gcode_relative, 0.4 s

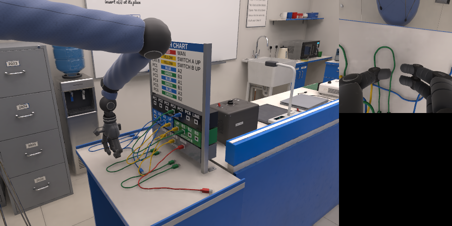R 602 5 852, 0 0 -100, 0 100 0, 18, tips 0 -21 158, 15 20 160, -15 20 160. Base. Camera 182 -1051 1464, 55 76 -34, 80 -59 -2

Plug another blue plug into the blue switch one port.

G91 G1 X-0.7 Y-2.4 Z-32.9 A-0.5 B-0.2 C3.4 S18.6
